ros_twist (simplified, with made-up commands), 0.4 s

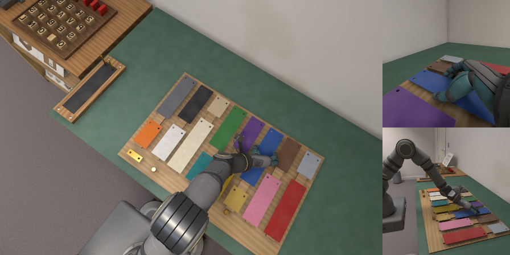R 597 -117 876, 73 3 -68, 14 -98 11, 51, tips 14 10 105, 18 72 106, 4 76 105. Base. Camera 248 -6 1702, 30 17 -94, 58 -81 4

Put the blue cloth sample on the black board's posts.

twist: {linear: {x: 0.001, y: -0.001, z: -0.003}, angular: {x: 0.00, y: 0.00, z: 0.00}}
gripper: {position: 0.064}
thumb: {thumb_x: 0.000, thumb_y: -0.005, thumb_z: 0.000}
index: {index_x: 0.000, index_y: 0.000, index_z: 0.000}
middle: {middle_x: 0.000, middle_y: 0.004, middle_z: 0.000}
cmd_vel: {linear: {x: 0.000, y: 0.000}, angular: {z: 0.000}}
